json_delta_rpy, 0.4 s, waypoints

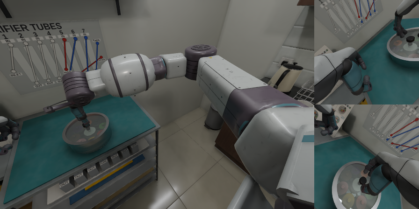R 745 -50 991, 1 1 -100, 100 7 2, 41, tips 21 26 154, 34 88 155, 9 87 154. L 772 200 1000, 0 0 -100, -94 35 0, 12, tips 24 -35 133, 26 -81 135, 9 -54 93. Base. Camera 198 -55 1417, 60 -50 -62, -64 -77 0

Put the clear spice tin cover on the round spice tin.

{"right": {"position": {"x": -23.1, "y": -58.9, "z": 50.0}, "rotation": {"roll": 0.1, "pitch": 0.8, "yaw": -0.1}, "grip": 0.37, "thumb": {"thumb_x": 0.2, "thumb_y": -0.3, "thumb_z": -0.8}, "index": {"index_x": 0.0, "index_y": 3.4, "index_z": 0.0}, "middle": {"middle_x": 0.0, "middle_y": 3.7, "middle_z": 0.0}}, "left": {"position": {"x": -1.4, "y": -0.5, "z": -0.4}, "thumb": {"thumb_x": -0.1, "thumb_y": 0.1, "thumb_z": 0.0}, "index": {"index_x": -0.3, "index_y": 0.2, "index_z": 0.0}, "middle": {"middle_x": 0.0, "middle_y": -0.1, "middle_z": -0.1}}, "base": {"forward": -0.3, "left": 0.7, "turn_left": 0.0}}
